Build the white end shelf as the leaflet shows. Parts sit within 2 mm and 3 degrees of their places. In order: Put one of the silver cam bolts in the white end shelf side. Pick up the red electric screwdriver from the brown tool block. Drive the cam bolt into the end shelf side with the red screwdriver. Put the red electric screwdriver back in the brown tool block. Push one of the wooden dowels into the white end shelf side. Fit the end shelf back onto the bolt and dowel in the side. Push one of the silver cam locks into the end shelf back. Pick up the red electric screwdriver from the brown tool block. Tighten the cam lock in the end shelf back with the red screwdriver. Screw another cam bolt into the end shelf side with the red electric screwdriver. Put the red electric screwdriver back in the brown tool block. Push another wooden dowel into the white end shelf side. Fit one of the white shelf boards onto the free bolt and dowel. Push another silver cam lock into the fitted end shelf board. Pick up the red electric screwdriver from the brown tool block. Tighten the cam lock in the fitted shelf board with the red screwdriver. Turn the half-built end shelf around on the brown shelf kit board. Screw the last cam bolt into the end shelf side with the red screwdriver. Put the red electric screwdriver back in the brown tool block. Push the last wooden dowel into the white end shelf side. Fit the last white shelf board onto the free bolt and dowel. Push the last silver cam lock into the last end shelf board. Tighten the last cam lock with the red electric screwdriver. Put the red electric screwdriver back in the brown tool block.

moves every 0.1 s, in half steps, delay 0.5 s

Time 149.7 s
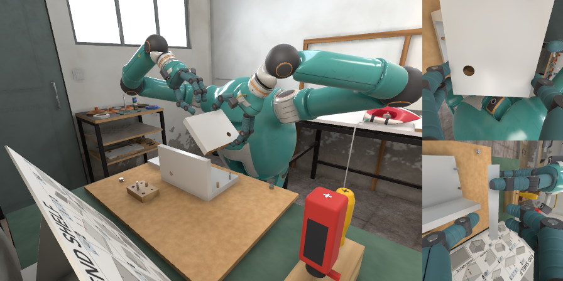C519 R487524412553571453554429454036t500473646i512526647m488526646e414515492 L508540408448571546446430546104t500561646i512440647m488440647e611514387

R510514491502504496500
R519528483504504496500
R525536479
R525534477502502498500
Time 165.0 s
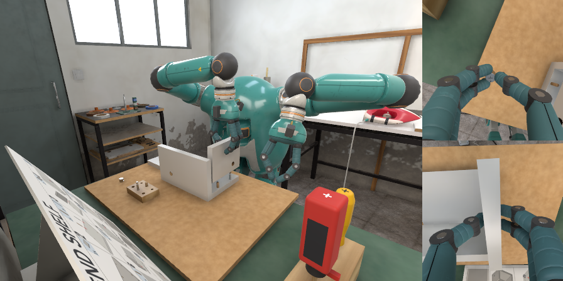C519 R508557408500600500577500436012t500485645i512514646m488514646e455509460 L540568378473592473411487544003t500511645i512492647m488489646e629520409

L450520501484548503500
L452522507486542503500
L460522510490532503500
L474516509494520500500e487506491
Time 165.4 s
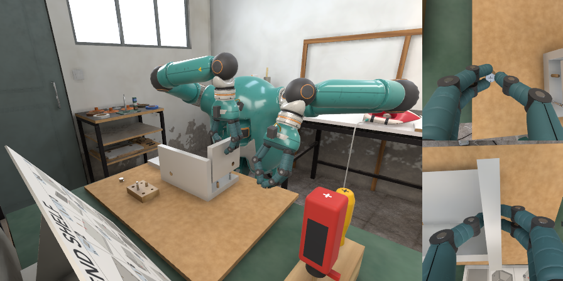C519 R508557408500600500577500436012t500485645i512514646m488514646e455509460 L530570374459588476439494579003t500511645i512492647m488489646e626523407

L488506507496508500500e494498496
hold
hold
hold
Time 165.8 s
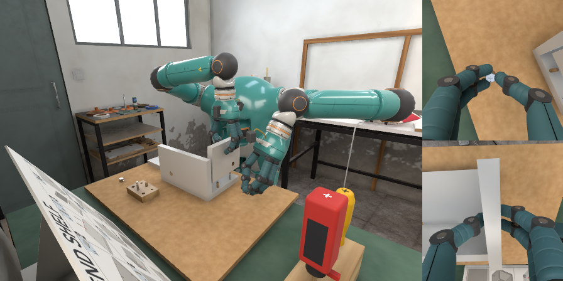C519 R508557408500600500577500436012t500485645i512514646m488514646e455509460 L521575375452586481463500593003t500511645i512492647m488489646e622529403

R496500496498502498500
R494502492498502496500
R494502494
hold
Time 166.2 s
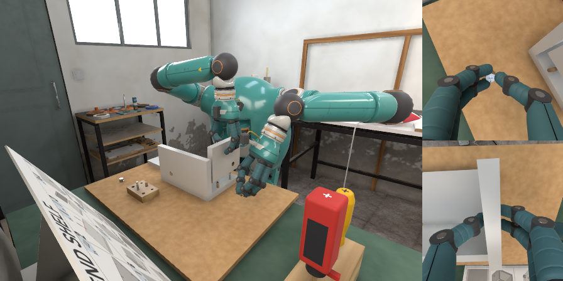C519 R508557408500600500577500436012t500485645i512514646m488514646e455509460 L520575376452585481465501593003t500511645i512492647m488489646e621529402

R500504500
R502510500
R500512500
R500512500
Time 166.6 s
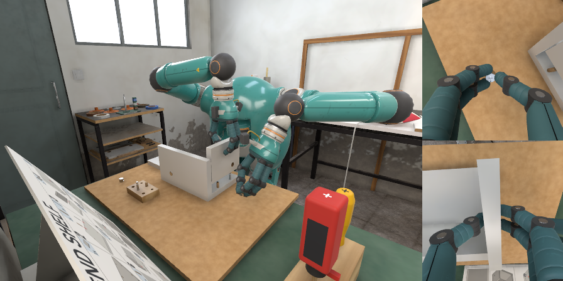C519 R507558407501600499576498435012t500485645i512514646m488514646e454510460 L520575376452585481464501593003t500511645i512492647m488489646e621529402

R500512500
R500512500
R500508500
hold
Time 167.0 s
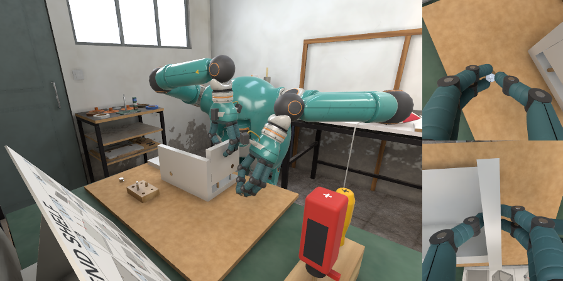C519 R507560407501600499576498435012t500485645i512514646m488514646e454511460 L520575376452585481464501593003t500511645i512492647m488489646e621529402

hold
R500508500
R500514500
R500518500e496502500
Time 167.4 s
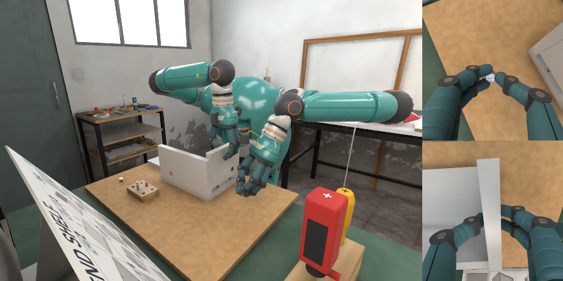C519 R507562407501600499576498435011t500485645i512514646m488514646e453512459 L520575376452585481464501593003t500511645i512492647m488489646e621529402

R500520498
R500524498
R500528498 L500502498
R500530498
R500534498t500529483i500478490m500479490
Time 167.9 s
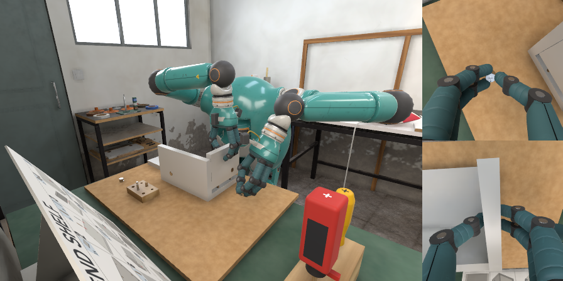C519 R507563407501600498576498435011t500485645i512514646m488514646e453512459 L520575376452585481464501593003t500511645i512492647m488489646e621529402

R500536498
R500538498t500530483i500477490m500478490
R500536498
R500534498502500500500
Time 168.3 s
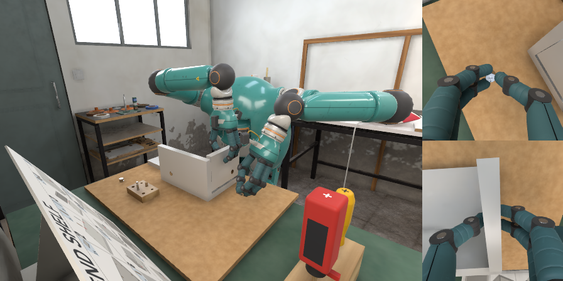C519 R508564407501600498576498435011t500485645i512514646m488514646e453513459 L520575376452585480464501593003t500511645i512492647m488489646e621529402

hold
hold
R500516498
R500500500500500500500
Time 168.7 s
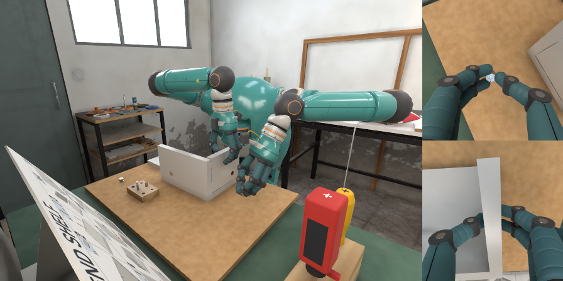C519 R508566407502600498576497435011t500486644i512514646m488514645e452513459 L520575376452585480464501593003t500511645i512492647m488489646e621529402

R494486504494500494500
R487470511487500487500 L498496500500502500500
R475448521483500479500i500475488m500476489 L495486512500512500500
R467438528479500473500e413484553 L489472527500524500500
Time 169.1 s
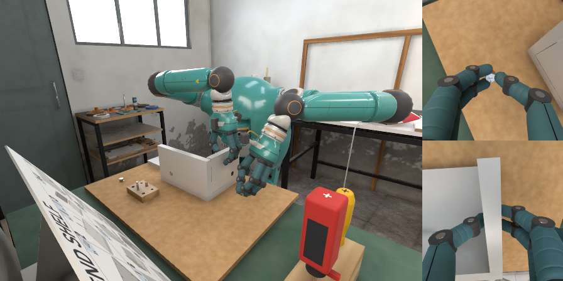C519 R507566407502600497576497435011t500486644i512514646m488514645e452513459 L520575376452585481464501593003t500511645i512492647m488489646e621529402

R460436532476500471500 L480454543500532500500
R456438536474500469500 L473440560500538500500
R452442541476500469500 L470436570502540500500
R448446543476500469500 L468430572500538500500
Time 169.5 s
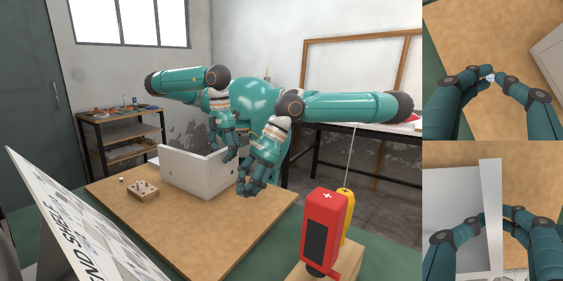C519 R506562409508599492576488436011t500486644i512515646m488515646e443513464 L520575376451585482466501594003t500511645i512492647m488489646e621529402

R446452543476500469500 L468432572500536500500t500495498m500504499
R444458545474500469500 L466434572500536498500
R442464547474500469500e432530618 L466434572502536500500
R441468549474500469500 L464436574502536500500
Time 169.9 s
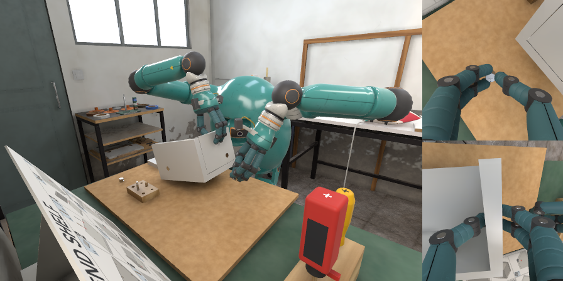C519 R498549415529592474570461441011t500486644i512514646m488515646e422513480 L515564387448585494490501600003t500511645i512492647m488489646e617526400

R441476549476500469500 L464438576500538500500
R442480547478500471500 L460440578500538500500
R454488537483500477500 L458452578500538500500e417476490
R467492526487500485500 L458464574500540500500
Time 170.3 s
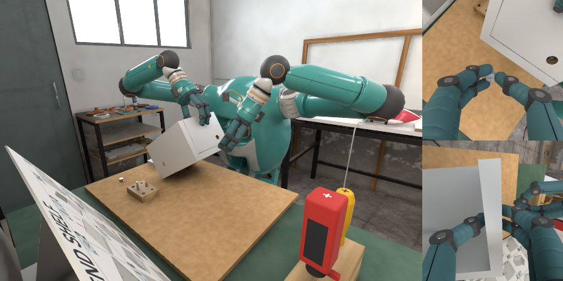C519 R485538426551574456556433452011t500486644i512514646m488515646e406520502 L507547404449585510520500598003t500511645i512492647m488489647e606524396

R483496513494500492500 L463484556502534500500
Ri500477489m500477489 L472504538502524500500
L485508519500514500500
hold
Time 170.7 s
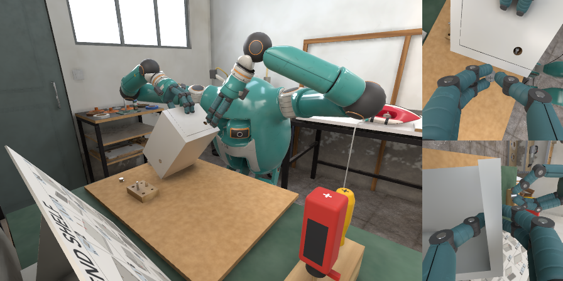C519 R475534435563556446543417463011t500486644i512514646m488514646e399526527 L499536419453585523544500590003t500511645i512492647m488489647e589520393

R500498502
hold
L500502500500500502500
L498508502498504504500
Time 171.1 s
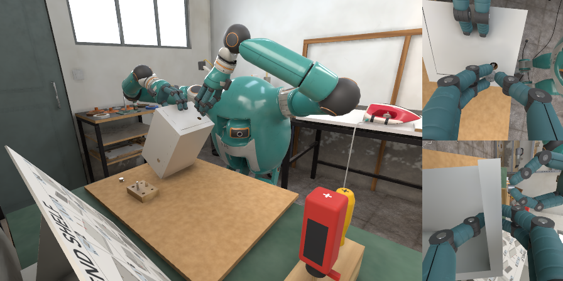C519 R472534437566550444538414467011t500486644i512514646m488514646e399527532 L492534430460585533563500578003t500511645i512492647m488489647e577520392

L498514504494506506500
L498514506494506506500
L498512504494506504500
L498508502
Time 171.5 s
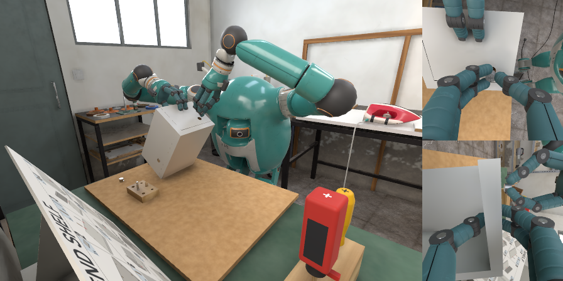C519 R472534437566551444538414467011t500486644i512514646m488514646e399527532 L492534430459585533563500577003t500511645i512492647m488489647e577520392

hold
L500502502
L498504502
L498504502
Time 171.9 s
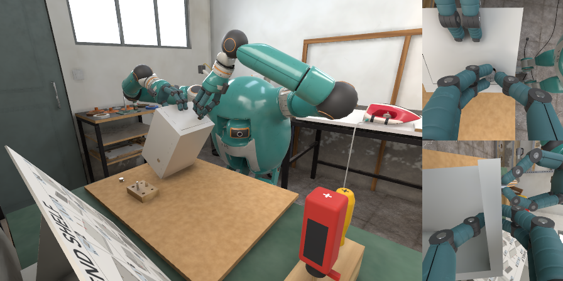C519 R472534437566551444538414467011t500486644i512514646m488514646e399527532 L492536431458585532566505575003t500511645i512492647m488489647e578522392

L498504502
hold
hold
hold
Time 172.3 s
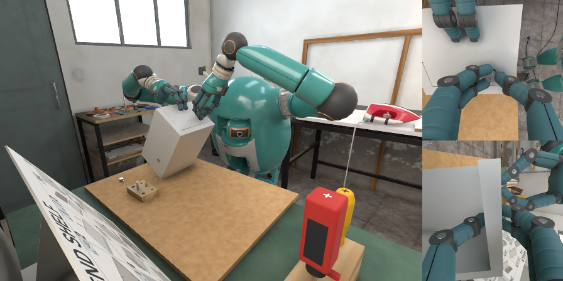C519 R472534437566551444538414467011t500486644i512514646m488514646e399527532 L491537432458585532567506574003t500511645i512492647m488489647e578523392

L500500502
hold
hold
hold
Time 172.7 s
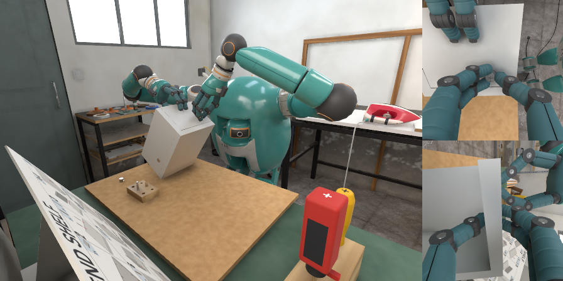C519 R472534437566551444538414467011t500486644i512514646m488514646e399527532 L491538432458585532567506574003t500511645i512492647m488489647e578523392

Lt500497499i500501499m500502499
Rt500529484 Lt500501500i500501500m500501500
Lt500502500i500498500m500498500
Lt500503500i500497500m500497500
Lt500503500i500495500m500496500
Lt500505500i500492500m500495500
Lt500503500i500494500m500497500
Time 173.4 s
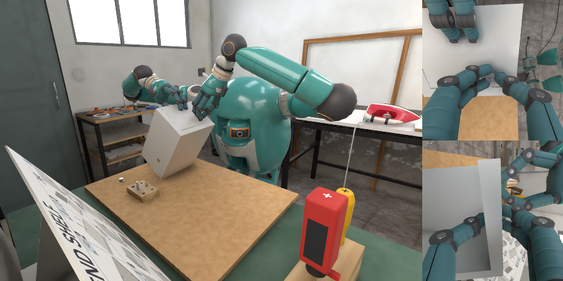C519 R472534437566551444539414467011t500486644i512514646m488514646e399527532 L491538432458585532567506574004t500512645i512492647m488489647e577523392

hold
hold
hold
hold
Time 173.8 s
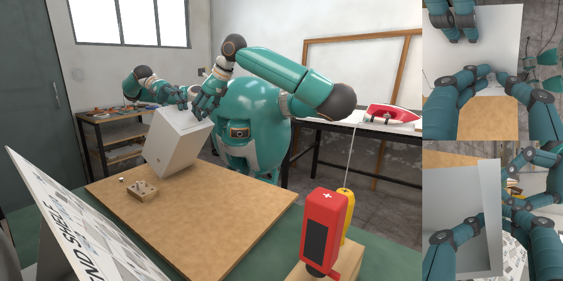C519 R472534437566551444538414467011t500486644i512514646m488514646e399527532 L491538432458585532567506574012t500516645i512487647m488485647e577523392

hold
L506490496500500502500
L510480491
L503482488496496506500
L493490484493492512500
L491496484491490515500
L491498488493492512500
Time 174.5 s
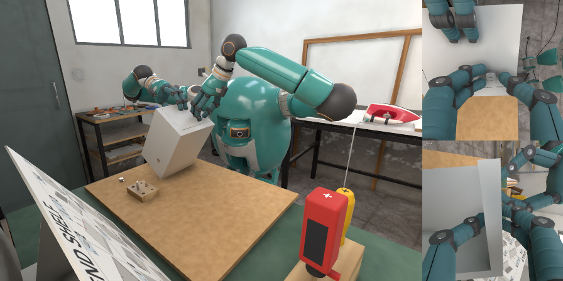C519 R472534437566551444538414467011t500486644i512514646m488514646e399527532 L491538432458585532567506574017t500517645i512483647m488484647e578523392

L492502496494496506500
L494508500498498502500
L494510504
L496510504
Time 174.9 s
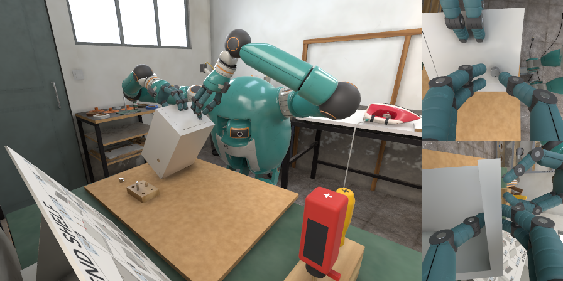C519 R472534437566551444538414467011t500486644i512514646m488514646e399527532 L491535428450583526563514577017t500517645i512483647m488483647e581522392

L496510504t500501500
L494510504
L494510504
L494508504
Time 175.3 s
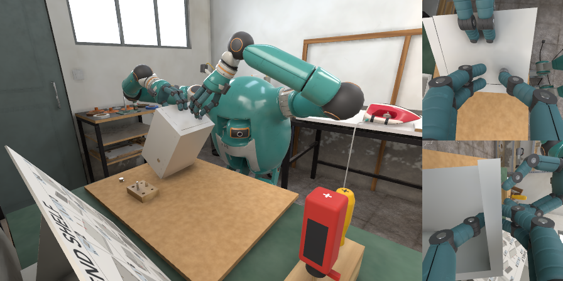C519 R472534437566551444538414467011t500486644i512514646m488514646e399527532 L489536428447582523561518577017t500517645i512483647m488483647e582523392

L496506504
Lt500501501
hold
hold
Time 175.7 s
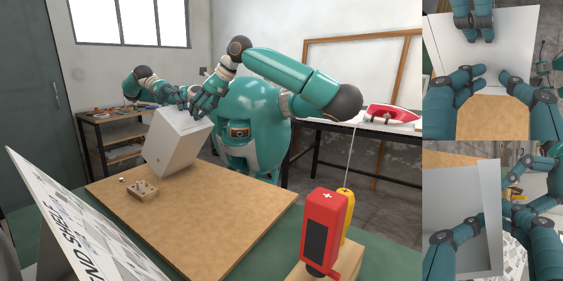C519 R472534437566551444539414467011t500486644i512514646m488514646e399527532 L488537429447582523561518577017t500517645i512483647m488483647e581524392

L510484493t500511501i500492500m500492500
R504494498 L519468485500498502500t500522500i500484500m500483500e520478505
R514498491504500506500t500528485m500477488 L526460471500488504500t500526499i500477499m500476499
R525502483511500513500 L534460456502478508500t500523499i500475499m500475499
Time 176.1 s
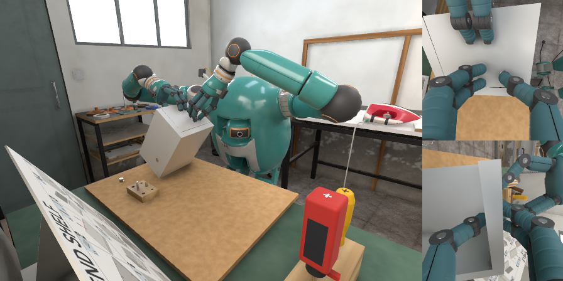C519 R472534437565551444539414467011t500486644i512514646m488515646e399527532 L488538429447582523561518577017t500517645i512483647m488483647e580524392

R540508468515500519500 L541466434505470510500t500513500
R550510459519500525500 L546472415505466512500t500506500i500490500m500491500
R556516455522500529500e538464380 L547478405505466512500
R558520455524500529500e548460383 L547480403503468512500
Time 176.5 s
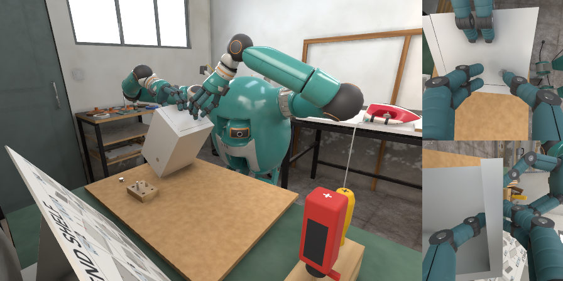C519 R472534437565551444539414466011t500486644i512514646m488514646e399527529 L490534427446581522559518578042t500532646i512473647m488473647e585521392

R556526457524500529500e558458391 L545482405503470512500
R554530457524500531500 L543484404503470512500
R550536459522500531500 L543486404503468510500
R548542461522500529500t500528485i500478489m500478489 L543488404503468510500
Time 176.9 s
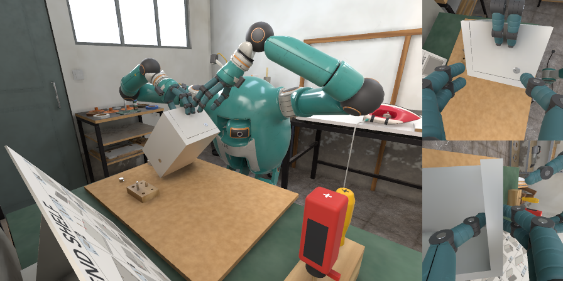C519 R481536429556568452552427456011t500485645i512514646m488514646e404521507 L499527411436576511539519590079t500549646i512453646m488453647e601521395

R546546463524500529500 L543488404503470510500e539494522
R544550464524500529500 L543490402503470512500e531494518
R538552468522500529500 L543490402503470512500e525498515
R535550472519500527500 L543492404503470510500e519500511
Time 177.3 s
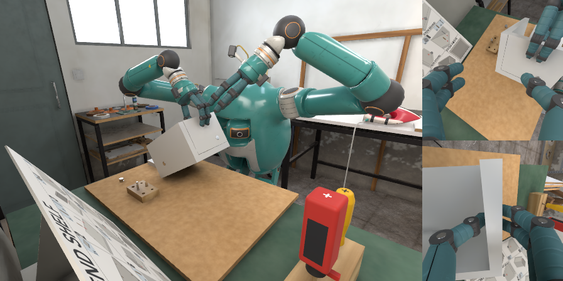C519 R492544420539586467566449444011t500485645i512514646m488514646e418514484 L508523390429570498516519597080t500549646i512452647m488452647e614521400

R527542481515500521500 L541494404503470510500e512502507
R519530487511500515500 L541494402503470510500e506502504
R512520491509500512500 L541496402503468512500
R508514494506500508500 L539498404503468512500
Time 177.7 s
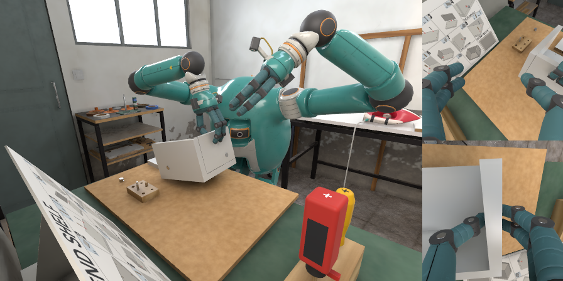C519 R503556411516598485574478437011t500485645i512514646m488514646e437511468 L519520366426564481489517598080t500549646i512452647m488452647e621520404

R504506496 L541502404505466512500
L539504404505466512500
L539512406503464512500
L535518412503464512500
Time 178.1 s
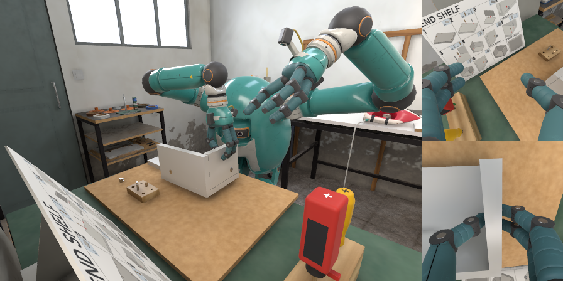C519 R507564408505600495576493435011t500485645i512514646m488514646e449512461 L527519347427560468470514594080t500549646i512452647m488452647e622521404

L527524436503468512500
L516526463503474510500
L507518484500484504500
R500500500
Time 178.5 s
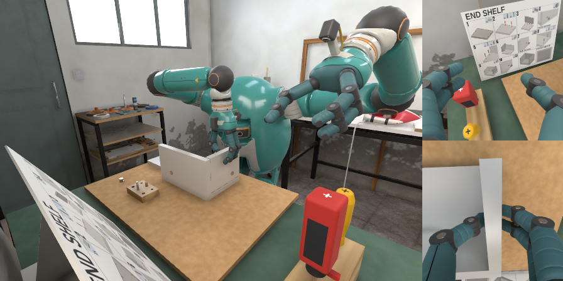C519 R507565408502600497576496435011t500485645i512514646m488514646e451513460 L536520326432555452447507584080t500549646i512452647m488452647e620523403

hold
hold
L500522500
L500546500
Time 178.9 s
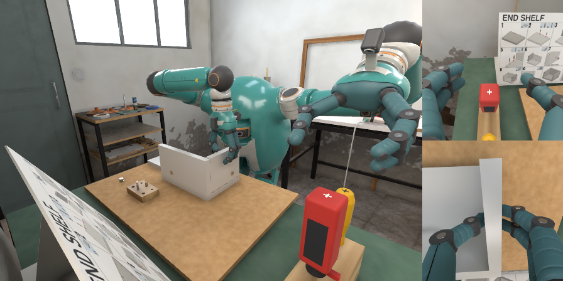C519 R507565408502600497576496435011t500485645i512514646m488514646e451513460 L541525314440551439429501570080t500549646i512452647m488452647e620525402

L500556500
L502546500
L500528500
hold
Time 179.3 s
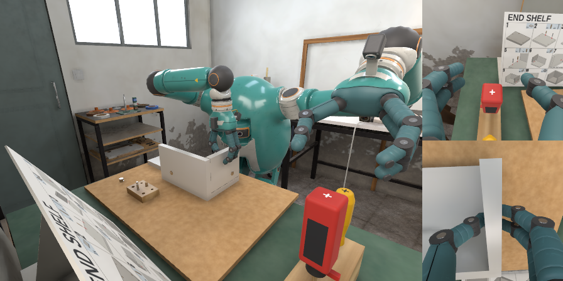C519 R507565408502600497576496435011t500486645i512514646m488514646e451513460 L541525313440551438429501570080t500549646i512452647m488452647e620525403

hold
hold
L498518500t500491500i500508500m500508500
L496538500502502500500t500496500i500502500m500502500
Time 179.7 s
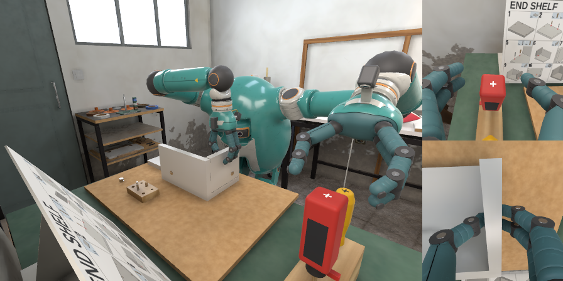C519 R507565408502600497576496435011t500485645i512514646m488514646e451513460 L541536313440551438429502570080t500549646i512452647m488452647e623527404

L498548500t500486499i500510500m500510500
L500546500t500496500i500505500m500505500
L500542500t500496500i500505500m500505500e508500504
L500536500t500497500i500503500m500503500e504500504
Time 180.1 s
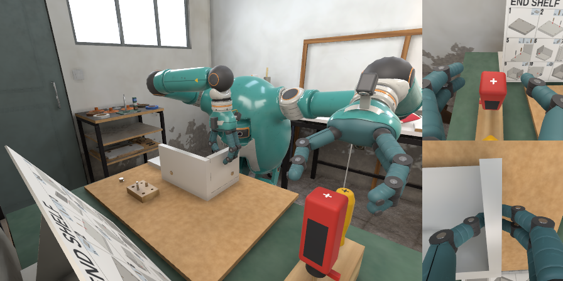C519 R507565408502600497576496435011t500486645i512514646m488514646e451513460 L541537313440551438429502570079t500549646i512452647m488452647e623528404

L500520502t500484497i500511498m500511498
Lt500499500i500503500m500502500
hold
Li500497501
